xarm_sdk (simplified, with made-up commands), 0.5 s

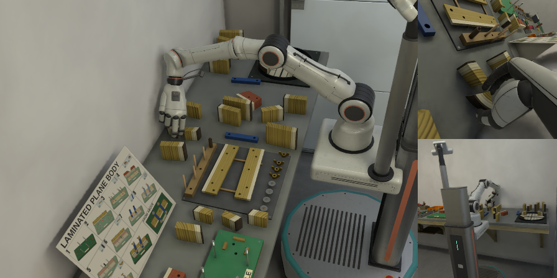R 768 91 902, 26 0 -97, -39 91 -11, 50, tips 21 31 177, 34 103 178, 9 102 178, -14 58 94, -31 55 85. Base. Camera 51 1382 2164, 30 -67 -68, -94 -32 -9
arm.set_servo_cartesian([767.8, 90.7, 901.6, -173.8, 13.8, -155.3])
arm.set_gripper_position(312)
arm.move_thumb(21.4, 30.8, 176.6)
arm.move_index(33.7, 102.5, 177.6)
arm.move_middle(9.0, 101.7, 177.8)
arm.move_ring(-14.3, 57.5, 93.8)
arm.move_little(-30.6, 55.3, 84.5)
base.move(0.0, 0.0, 0.0)

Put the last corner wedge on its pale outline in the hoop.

arm.set_servo_cartesian([767.9, 90.7, 901.7, -173.8, 13.8, -155.3])
arm.set_gripper_position(120)
arm.move_thumb(21.4, 40.0, 176.1)
arm.move_index(33.0, 96.1, 178.0)
arm.move_middle(9.0, 93.5, 177.5)
arm.move_ring(-14.4, 57.6, 92.9)
arm.move_little(-30.5, 55.4, 84.2)
base.move(-0.1, 0.1, 0.0)
